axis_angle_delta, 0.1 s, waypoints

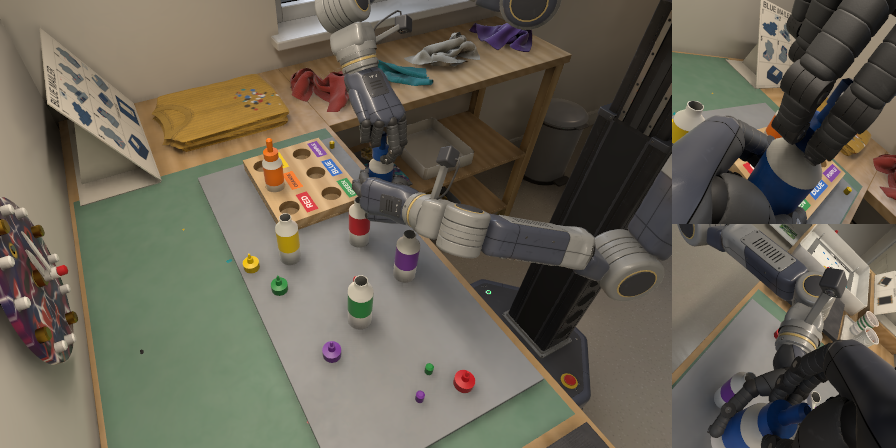R 448 -120 260, 1 0 -100, -4 100 0, 24, tips 14 27 124, 24 65 125, 6 66 125, -10 43 56, -22 42 51. L 439 -136 182, -44 -81 -39, -87 49 -4, 18, tips 15 -29 123, 24 -60 125, 6 -62 124, -10 -43 56, -22 -42 51. Base. Camera 804 423 731, -31 -63 -71, -89 45 -1

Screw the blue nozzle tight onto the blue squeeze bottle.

right position: 0.0 0.0 -0.2; rotation: 0.00 0.00 -1.00 22.5; gripper: 0.9; thumb: 0.4 3.3 -1.3; index: -0.3 -1.6 -0.5; middle: -0.1 -1.5 -0.6; ring: 0.0 0.0 0.0; little: 0.0 0.0 0.0
left position: 0.4 -0.2 0.2; rotation: -0.03 0.02 1.00 13.5; gripper: 0.3; thumb: 0.2 -1.2 -0.3; index: -0.1 0.5 -0.1; middle: -0.1 0.7 -0.3; ring: 0.0 0.1 -0.1; little: 0.0 0.0 0.0
base: 0.0 0.0 0.0
